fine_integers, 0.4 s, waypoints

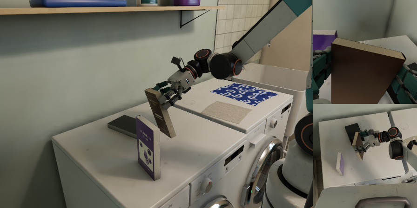R 523 185 179, 22 85 -48, 92 -34 -18, 111. Camera -45 719 495, 67 -63 -39, -69 -72 -1
52264,18525,17854,-18945,-11807,-9528,11145

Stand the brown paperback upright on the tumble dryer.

45028,16998,17176,-16369,-12408,-11373,9998
